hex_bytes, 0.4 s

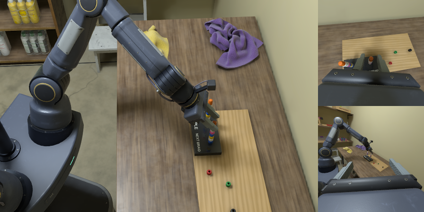R -258 781 258, 64 14 75, 76 -27 -59, 110. L 176 1029 709, 64 76 -10, -17 0 -99, 37. Base. Camera 1176, 0 80 60, 100 0 0

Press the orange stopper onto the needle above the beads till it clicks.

8008008008008008000007D47FF5D180080080076E800800800
